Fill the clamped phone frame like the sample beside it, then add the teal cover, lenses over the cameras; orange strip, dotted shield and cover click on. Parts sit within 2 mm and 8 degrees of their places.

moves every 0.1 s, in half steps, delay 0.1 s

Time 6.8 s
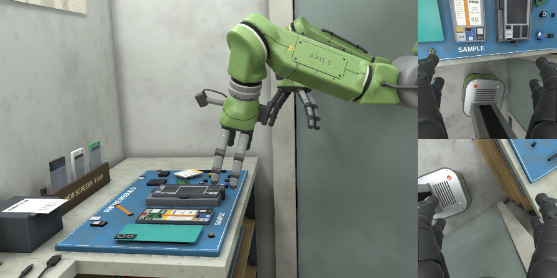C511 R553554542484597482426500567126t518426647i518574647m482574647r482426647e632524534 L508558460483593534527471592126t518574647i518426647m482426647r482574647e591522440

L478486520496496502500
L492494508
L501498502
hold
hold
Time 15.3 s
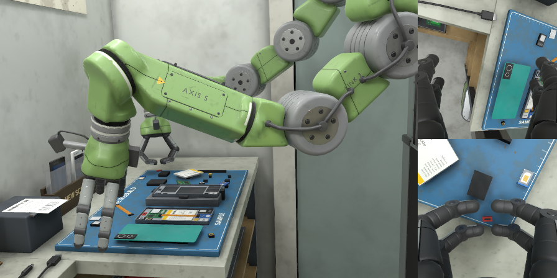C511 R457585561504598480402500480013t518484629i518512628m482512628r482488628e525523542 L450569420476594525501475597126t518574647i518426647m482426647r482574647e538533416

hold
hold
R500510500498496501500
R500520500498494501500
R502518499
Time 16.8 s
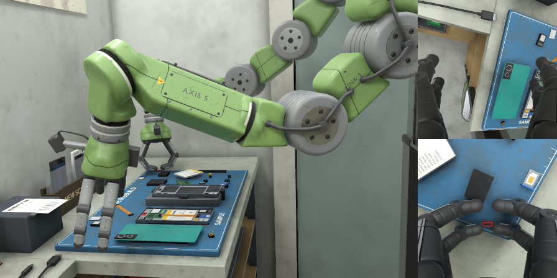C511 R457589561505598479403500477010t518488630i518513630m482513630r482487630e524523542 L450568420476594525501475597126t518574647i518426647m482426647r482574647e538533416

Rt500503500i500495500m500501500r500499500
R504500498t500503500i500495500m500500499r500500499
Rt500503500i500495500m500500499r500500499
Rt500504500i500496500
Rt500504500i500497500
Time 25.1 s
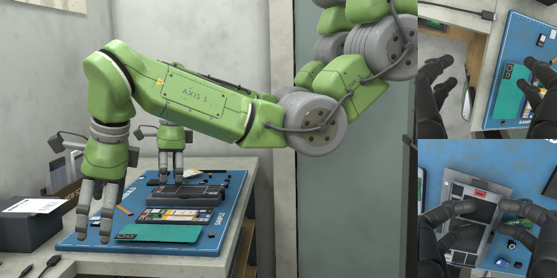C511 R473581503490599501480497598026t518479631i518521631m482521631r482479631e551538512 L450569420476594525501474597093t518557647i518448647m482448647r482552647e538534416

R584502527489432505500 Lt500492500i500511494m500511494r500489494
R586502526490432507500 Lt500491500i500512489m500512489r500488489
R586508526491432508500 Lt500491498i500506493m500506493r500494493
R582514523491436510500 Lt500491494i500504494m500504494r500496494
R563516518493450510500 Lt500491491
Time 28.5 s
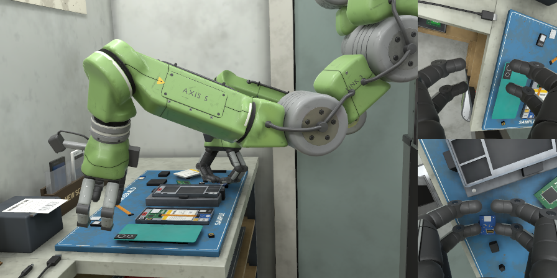C511 R502587511489597478412500547010t518486629i518512628m482517631r482483630e583546516 L450569420476594525501475597051t518533634i518466634m482466634r482534634e537533416

R500470489503474503500 Lt500494499i500510499m500510499r500490499
R501474482505452502500 Li500511500m500511500r500489500
R500482474508434503500 Lt500495500i500505500m500505500r500495500
R499490472508428503500 Lt500496500i500505500m500505500r500495500
R499496472508426503500 Li500503500m500503500r500497500
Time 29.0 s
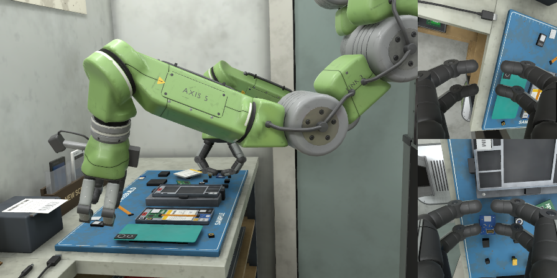C511 R502581508494598480401497516010t518486629i518512628m482517631r482483630e579544517 L450568420476594525501475597024t518522630i518482631m482482631r482518631e537533416

R499498472505426502500 Lt500498500
R501500471503426501500 Lt500497500
R501500471501426502500e475484498 Lt500500499i500501499m500501499r500499499
R499498472500426500500 Lt500497498i500507497m500507497r500493497
R501498471498428501500 Lt500498500i500501500m500501500r500499500
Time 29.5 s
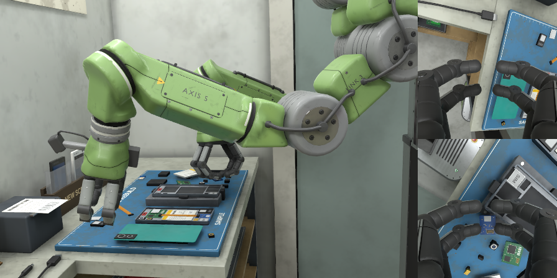C511 R501581500504599484414496449010t518486629i518512628m482517631r482483630e572542516 L450569420476594525501475597017t518517630i518485631m482485631r482515631e538533416

R499500472496428502500 Lt500496499i500505498m500505498r500495498
R499500472496426500500 Lt500499501i500497501m500497501r500503501
R500500474495430498500 Lt500500501i500497501m500497501r500503501
R502500480495446498500
R503502488496466500500
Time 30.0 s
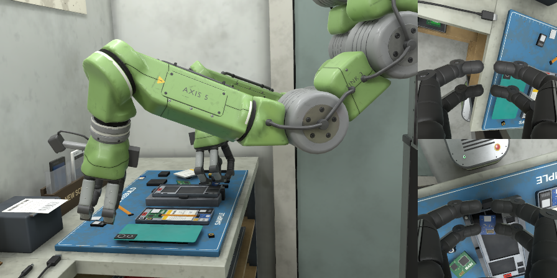C511 R501581492515598488465494407010t518486629i518512628m482517631r482483630e565539514 L450569420476594525501475597012t518515630i518487630m482487630r482513630e538533416

R502502495498484501500
hold
hold
R501504502499500498500
R501508502
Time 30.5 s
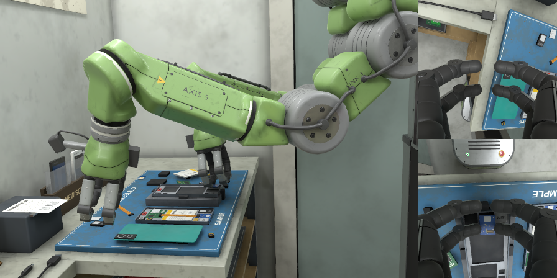C511 R501581491517598489480492402010t518486629i518512628m482517631r482483630e564538513 L450569420476594525501475597014t518515630i518485630m482485630r482515630e538533416

R503508501e500498500
R503506501e500496500
R503506501e500496500
Re500498500 Le500502500
hold
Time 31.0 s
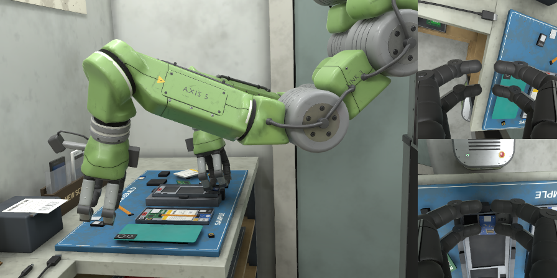C511 R501584491518598488480492402010t518486629i518512628m482517631r482483630e564538514 L450569420476594525501475597014t518515630i518485630m482485630r482515630e538532416

R503500501
hold
R505500502
hold
Rr500505498
Rt500498501i500502501m500497498r500502499
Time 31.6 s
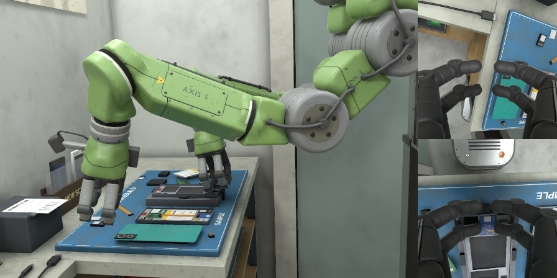C511 R501584491518598488480492402010t518486629i518512628m482517631r482484630e565538514 L450569420476594525501475597014t518515630i518485630m482485630r482515630e538532416

Rt500494502i500507502m500502500r500498500
Rt500492502i500509502m500505500r500495500
Ri500508501m500506500r500494500
R503498501i500505501m500504500
hold
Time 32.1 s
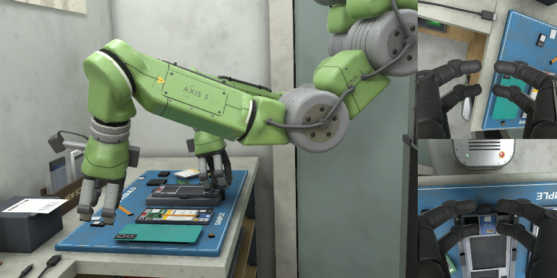C511 R502584491518598489480492402023t518480631i518518630m482519630r482481630e565538514 L450569420476594525501475597014t518515630i518485630m482485630r482515630e538532416

hold
hold
Rr500500501
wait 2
R503494501 L502504525498498501500
R502488504 L501508552494496501500
R499480518 L504512564492494501500
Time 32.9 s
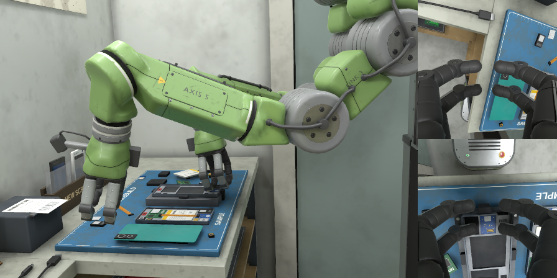C511 R502583491518598489480492402028t518478631i518522631m482522630r482478631e565537514 L450569423475594524500476597014t518515630i518485630m482485630r482515630e538532417

R495476539 L506512563494492501500
R490484568 L508512564494492501500
R487494591 L511514565492494501500
R486498602 L527520567489492500500
R484496603 L550526563487488501500e541518513
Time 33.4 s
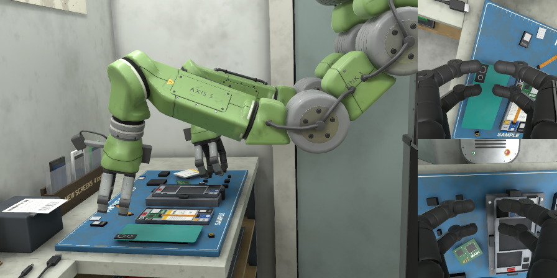C511 R499579504518598488480491402028t518478631i518522631m482522630r482478631e564534516 L451573438474595516494482598014t518515630i518485630m482485630r482515630e541534422

R484488603 L579528542486486502500
R485482600 L600528513486486504500
R485480600 L598520490490490502500
R485480600 L585518476492492501500
R483480601 L579516470492492501500
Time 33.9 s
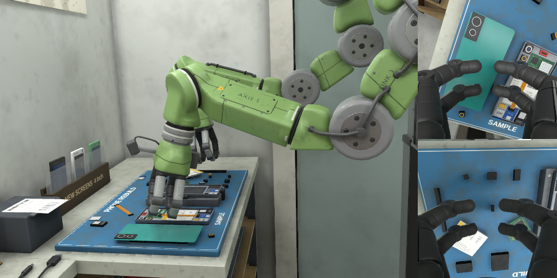C511 R495577532518598487480491402028t518478631i518522631m482522630r482478631e558529522 L471580446471596501484494598014t518515630i518485630m482485630r482515630e560537420

R482480598 L577516471494494501500
R485484576 L571514473494494501500
R494488551 L563512475494494501500
R500494524 L540506482
hold
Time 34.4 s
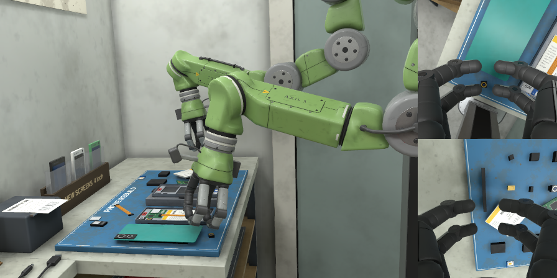C511 R491572554518598488480491402028t518478631i518522631m482522630r482478631e549524530 L491584438470595493477500597014t518515630i518485630m482485630r482515630e579535412

hold
hold
L500500500
hold
R501498497
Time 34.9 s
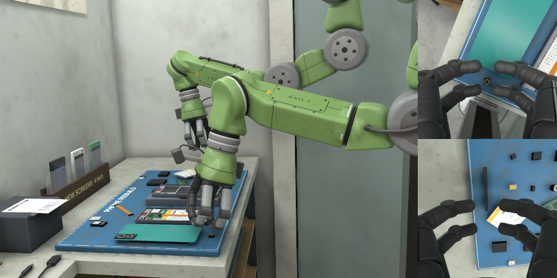C511 R491572554518598488480492402028t518478631i518522631m482522630r482478631e549524530 L491584438470595493477500597014t518515630i518485630m482485630r482515630e580535411

R501496497
hold
hold
hold
L502512499500502500500
L502524499
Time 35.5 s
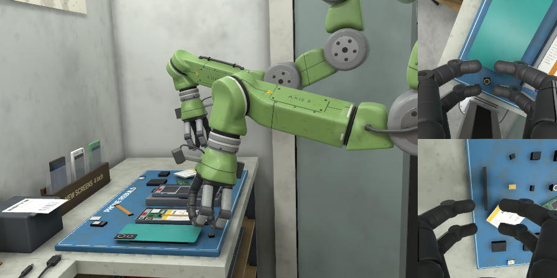C511 R491572554518598488480492402028t518478631i518522631m482522630r482478631e549523530 L491584438470595493477500597014t518515630i518485630m482485630r482515630e580535411

L501522497
L502512499
L504506498
L502506499
hold
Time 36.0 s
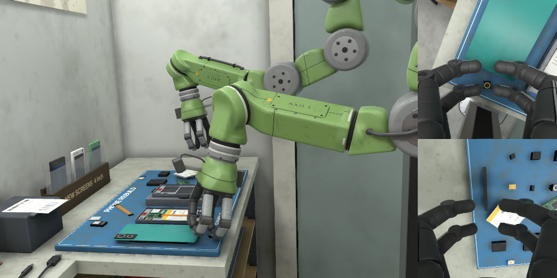C511 R491572554518598488480492402028t518478631i518522631m482522630r482478631e549523530 L491588438470595493478500598014t518515630i518485630m482485630r482515630e581535411

L502500499
Lt500497500i500502500m500502500r500498500
Lt500494500i500505500m500505500r500495500
hold
Lt500496500i500505500m500505500r500495500
Lt500497500i500505500m500505500r500495500
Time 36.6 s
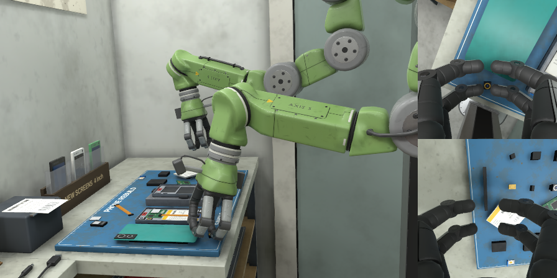C511 R491572554518598488480492402028t518478631i518522631m482522630r482478631e549523530 L491589438470595493478500598007t518511630i518488630m482488630r482512630e581535411

Lt500497500i500505500m500499500r500500499
Lt500497500i500505500m500500499r500500499
Lt500501500i500501500m500502499r500498499
Lt500499499i500503498m500505498r500495498
Lt500499498
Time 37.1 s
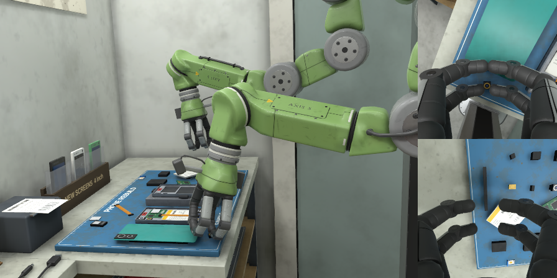C511 R491572554518598488480492402028t518478631i518522631m482522630r482478631e549523530 L491589438470595493478500598000t518507631i518494631m482489631r482511630e581535411

Li500503497m500506497r500494497
Lt500499499i500502499m500505498r500495498
Li500501499
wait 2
L502494499
L501488502500502500500
L493476514499504498500
L485468531497506497500
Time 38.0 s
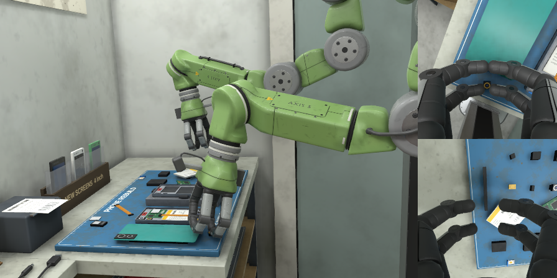C511 R491572554518598488480492402028t518478631i518522631m482522630r482478631e549523530 L491587438470595493479500598000t518507630i518494630m482489631r482511631e581535411

L472468556496512495500
L462470578493516494500
L457480586493518494500
L456492589495520493500
L457498586495520493500
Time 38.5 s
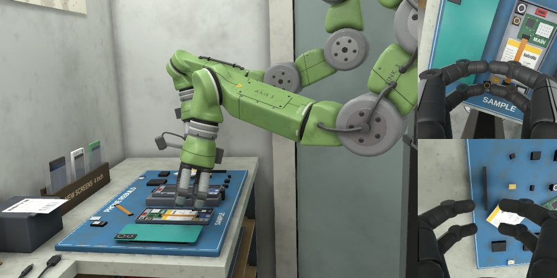C511 R490572554518598489480492402028t518478631i518522631m482522630r482478631e549523530 L483581454473596492490506599000t518507630i518494630m482489631r482511631e564535418

L459498586495520493500
L459498586495520493500
L457498586495520493500
L457498586497520493500
L459498581497518493500
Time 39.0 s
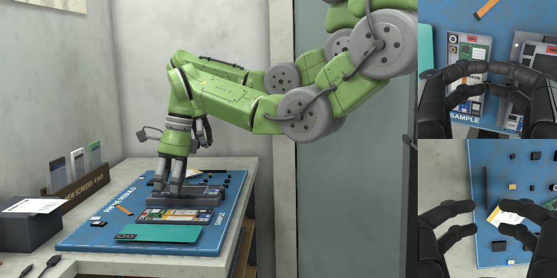C511 R491572554518598489480492402028t518478631i518522631m482522630r482478631e549523530 L470581479479597490511513599000t518507630i518494630m482489631r482511631e543532434

L471502563498514496500
L481504541499510498500
R503498497 L492504517
hold
hold
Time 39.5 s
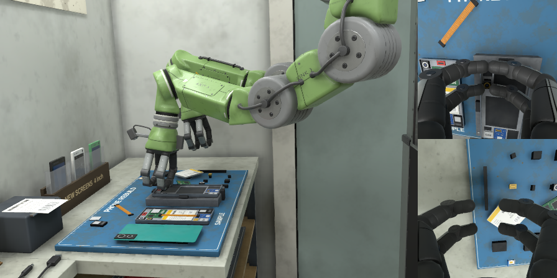C511 R490572554518598488480492402028t518478631i518522631m482522630r482478631e549523530 L464581492481598489520514597000t518507630i518494630m482489631r482511631e532528446

hold
hold
hold
hold
L500498496
hold
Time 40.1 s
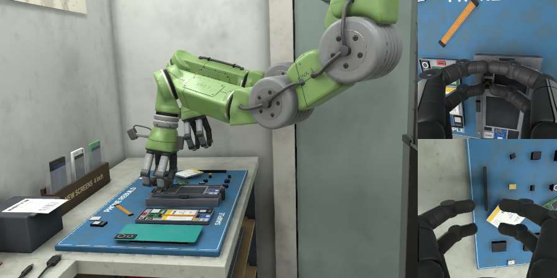C511 R490572554518598488480492402028t518478631i518522631m482522630r482478631e549523530 L464582492481598490520514597000t518507630i518494630m482489631r482511631e533528446

hold
hold
L502500499499500494500e486498508
L502500499499500487500e478492514
L502502499500500489500
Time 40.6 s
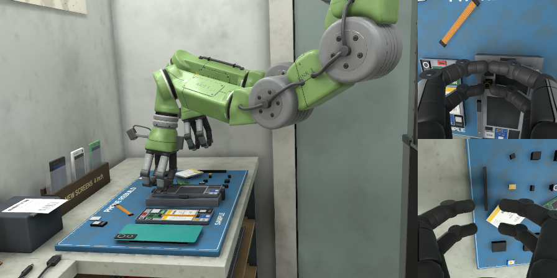C511 R491572554518598488480492402028t518478631i518522631m482522630r482478631e549523530 L464582491483598490521514597000t518507630i518494630m482489631r482511631e532528446

L502506499
L504508498
L504506498
L501504497
L501504497
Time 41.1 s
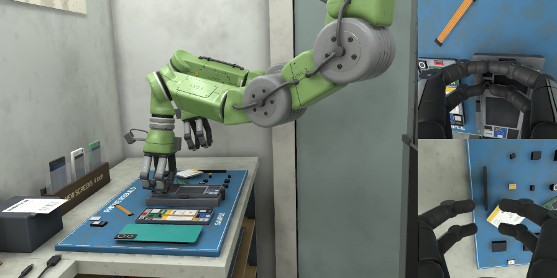C511 R491572554518598488480492402028t518478631i518522631m482522630r482478631e549523530 L464583492487599489521513597000t518507630i518494630m482489631r482511631e530527447

hold
hold
L500498500
L499498503
hold
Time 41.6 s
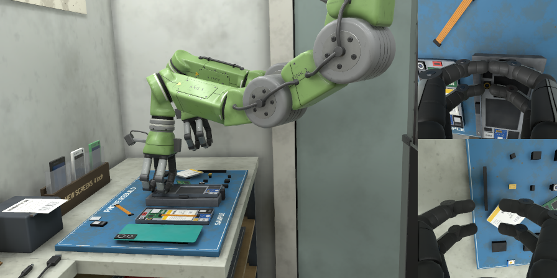C511 R491572554518598488480492402028t518478631i518522631m482522630r482478631e549523530 L464584492487599489521513597000t518507630i518494630m482489631r482511631e530527447

hold
Lt500502500i500499500m500503498r500498498
Lt500506500i500494500m500498498r500502499
Lt500508501i500491501m500496499r500505500
Li500491501m500495500r500506500
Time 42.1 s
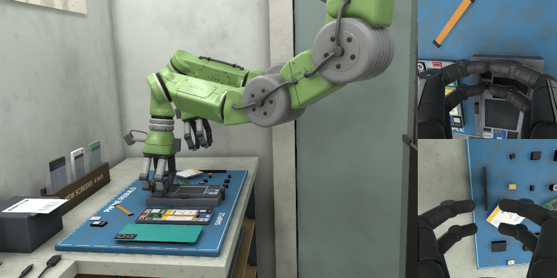C511 R491572554518598488480492402028t518478631i518522631m482522630r482478631e549523530 L464584492487599489521513597001t518510630i518493630m482489631r482511630e529527447

hold
Lm500498500r500502500
hold
hold
hold
R499498498501488502500t500503500i500497500m500497500r500503500 L501494497
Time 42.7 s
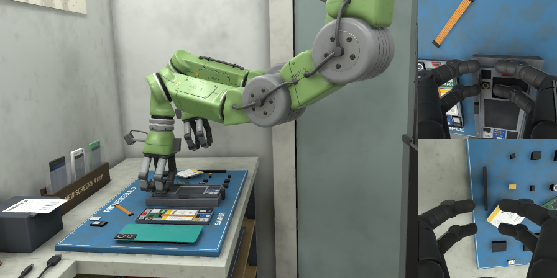C511 R491572554518598488480492402028t518478631i518522631m482522630r482478631e549523530 L464584492487599489521513597016t518516631i518484631m482484630r482516631e529527447

R496498500500472504500t500502499i500497499m500497499r500503499e497500499 L500488496t500502500i500498500m500498500r500502500
R489498500498452510500t500506497i500490496m500491496r500510496e497500497 L491486489t500504500i500497500m500497500r500503500
R485498500497438512500t500500499i500499499m500499499r500502499e498502496 L479488477503502503500t500503500m500497500r500503500
R483498501499430513500t500504498i500492497m500493497r500508497e498506495 L463494460506504504500e496504491
R482496499501426513500t500499502i500503502m500502503r500497502 L447498444509504505500
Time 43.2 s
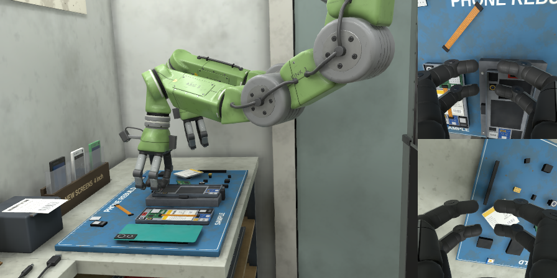C511 R488572555514599493519490402018t518482629i518516629m482517628r482484629e549524530 L460582489486599491522512597022t518519631i518481631m482481631r482519631e529527446

R482498499500426511500e498506495 L439498440510504507500
R480498500502426510500e497496499 L438498438510504507500e482514473
R483498501504426509500 L440498439510504507500
R484498503503426507500m500501500 L440500439510504507500
R484498503504426505500 L439502441510504507500
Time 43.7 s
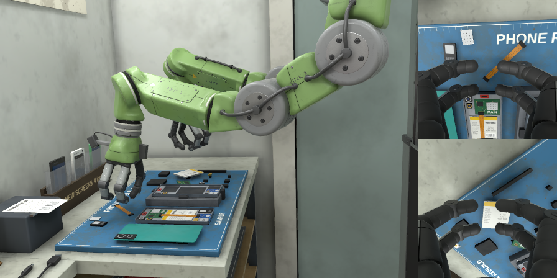C511 R482572556507600502577496436021t518482631i518518630m482518631r482482631e549525528 L444582474481598500525505597022t518519631i518481631m482481631r482519631e525529439

R486498502506430504500 L443510444510504507500
R489498500506446504500 L457512456507502506500
R493498499503464503500 L474514470504500505500
R497500499501482502500 L489506485502500504500
L499502494
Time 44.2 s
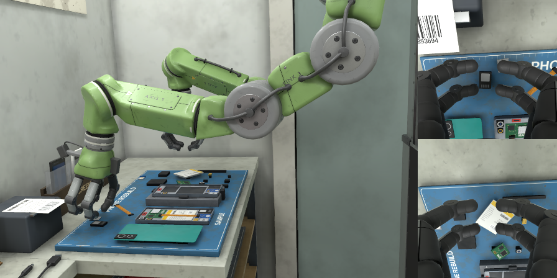C511 R478572556502600508598500479021t518481631i518518630m482518631r482482631e548530527 L432584463478597507527500596022t518519631i518481631m482481631r482519631e519529434

hold
hold
R502498499
hold
L503498501
hold
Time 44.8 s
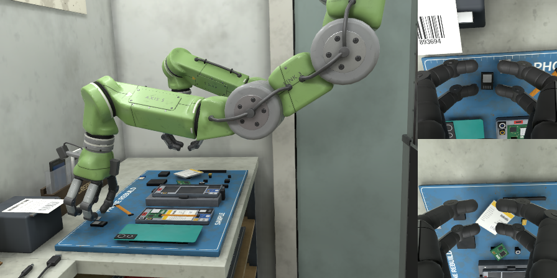C511 R478572557501600508598500481021t518481631i518518630m482518631r482482631e548530527 L432585462477597507527500596022t518519631i518481631m482481631r482519631e519529433

hold
hold
L503510497
L503520497500498500500
L501520497
L502510499
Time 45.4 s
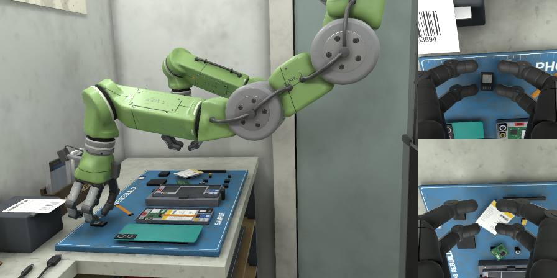C511 R478572557501600508598500481021t518481631i518518630m482518631r482482631e548530527 L432587462477597507527500596022t518519631i518481631m482481631r482519631e520530433

L502506499
L502504499
L502502499
hold
hold
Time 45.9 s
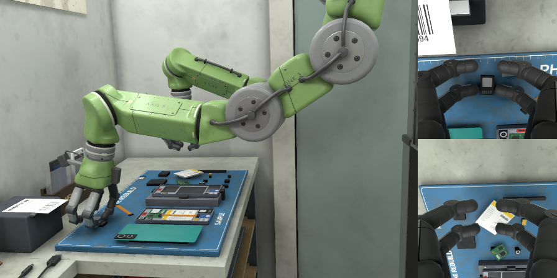C511 R478572557501600508598500481021t518481631i518518630m482518631r482482631e548530527 L432589462477597506526500596022t518519631i518481631m482481631r482519631e520530433

Lt500494500i500505500m500505500r500495500
hold
Li500505500m500505500r500495500
Lt500500499i500502499m500502499r500498499
Lt500499498i500504497m500504497r500496497
Lt500498498i500504497r500495497
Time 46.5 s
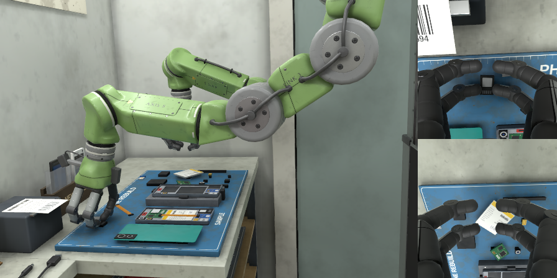C511 R478572557501600508598500481021t518481631i518518630m482518631r482482631e548530527 L432589462477597506527500596012t518514631i518486631m482485631r482515631e520530433

Li500504498m500505498
hold
Li500501500
hold
hold
